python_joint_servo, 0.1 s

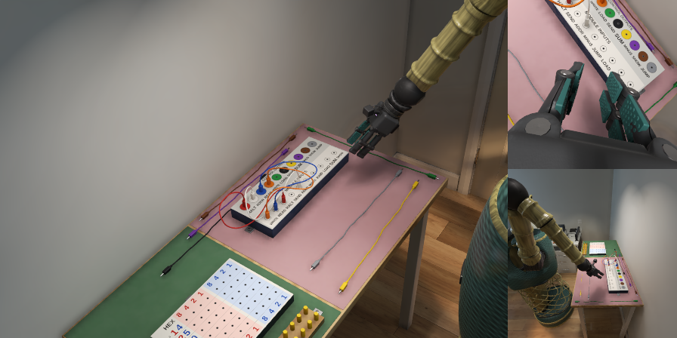R joints 170 18 -25 137 78 -19 50, 571 -377 153, 55 27 -79, 44 -90 0, 36. Torso joints 521. Base. Camera 189 974 1270, 37 -67 -65, -90 -42 -9
arm.servo_j([2.964, 0.320, -0.430, 2.384, 1.358, -0.334, 0.871])
arm.gripper.move(0.036)
torso.move(0.521)
base.move(0.000, 0.000, 0.000)

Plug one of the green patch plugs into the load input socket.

arm.servo_j([2.910, 0.142, -0.521, 2.433, 1.294, -0.359, 1.094])
